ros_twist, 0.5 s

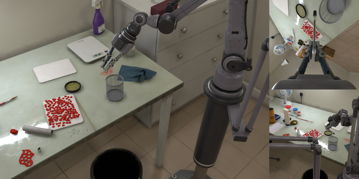R 486 -17 212, 56 21 -80, -80 40 -45, 8. Camera 282 922 917, 7 -75 -66, -99 -11 2

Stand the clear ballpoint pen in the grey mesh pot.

twist: {linear: {x: 0.001, y: -0.059, z: 0.040}, angular: {x: 0.90, y: 0.18, z: -0.78}}
gripper: {position: 0.000}
